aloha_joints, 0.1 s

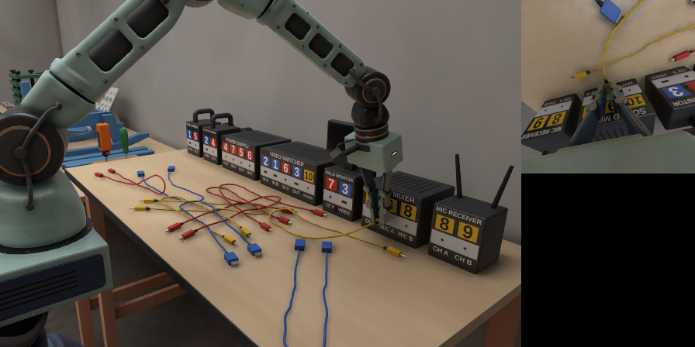R joints 18 42 -4 84 13 40 -29, 640 -197 69, 27 0 -96, 1 100 0, 11. Torso joints 315. Base. Camera -68 -695 415, 58 75 -30, 79 -61 0
[0.311, 0.729, -0.065, 1.470, 0.221, 0.694, -0.500, 0.08, 0.315, 0.000, 0.000, 0.000]

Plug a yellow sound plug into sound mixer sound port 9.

[0.301, 0.764, -0.069, 1.407, 0.218, 0.717, -0.485, 0.00, 0.315, 0.000, 0.000, 0.000]
